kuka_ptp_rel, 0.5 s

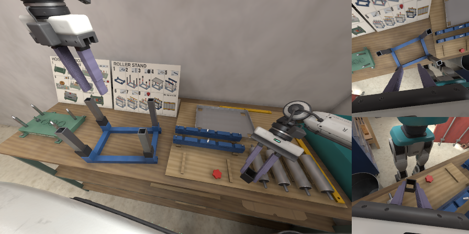R joints 77 46 -89 85 -61 96 -112, 367 -196 77, -56 31 -76, 49 87 0, 32. L joints 127 65 -94 104 -67 114 -137, 380 340 339, 0 0 -100, 0 -100 0, 50. Torso joints 396. Base. Head 15 45. Camera 148 21 527, 68 19 -71, 27 -96 0

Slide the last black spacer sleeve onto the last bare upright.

R: PTP_REL {A1 3.85, A2 -9.48, A3 1.78, A4 -3.12, A5 5.32, A6 -3.44, A7 16.14}
R: GRIP(0.0)
L: PTP_REL {A1 -0.04, A2 0.10, A3 -0.02, A4 0.19, A5 -0.03, A6 -0.09, A7 0.06}
SET_torso({t1 0.9})
